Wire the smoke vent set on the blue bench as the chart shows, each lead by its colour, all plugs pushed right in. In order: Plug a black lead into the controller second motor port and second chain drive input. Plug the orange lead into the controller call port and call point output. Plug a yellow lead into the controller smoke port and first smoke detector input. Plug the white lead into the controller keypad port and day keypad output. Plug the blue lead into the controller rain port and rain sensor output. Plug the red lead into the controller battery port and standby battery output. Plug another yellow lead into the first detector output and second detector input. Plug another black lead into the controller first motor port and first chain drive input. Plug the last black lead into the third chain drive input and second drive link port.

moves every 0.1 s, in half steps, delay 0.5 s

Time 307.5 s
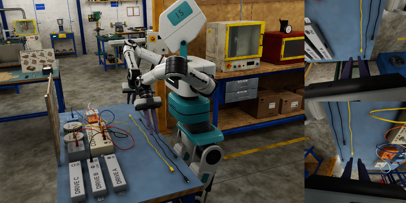C520 R459646650480581555403492476020e460559680 L498644528518581445593505537020e519558506

R500524504e492522505 L504526496500500500500
R500512502e495520507 L502514498
R500506502
hold
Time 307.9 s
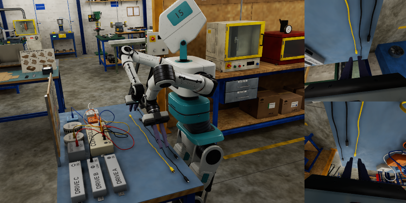C520 R460661658477572566405500468020e455569671 L508660525523571433594500533020e508568512

hold
hold
R495506513 L505508487
R489516529500498500500 L511518471502498500500
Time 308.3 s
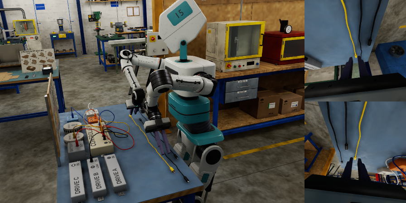C520 R460667660477571567406500467020e454575671 L509667524523570433594500533020e505572512

R480526548502496500500 L518526454502496500500
R476532561 L523532442500496500500e545534443
R479534556500498500500 L521534448500498500500e547550443
R486532540e497524536 L516534460e538544458
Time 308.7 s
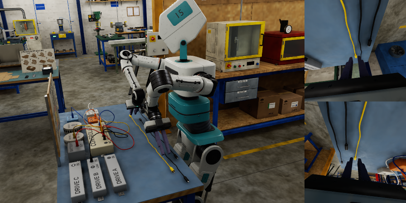C520 R460668660477571566406500467020e454575671 L509667523523570433595500533020e505572512

R490526523e496528526 L508526475e520526478
R493518513e498524516 L503518488e506518495
R496508504e499514510
R500504502 L502504500
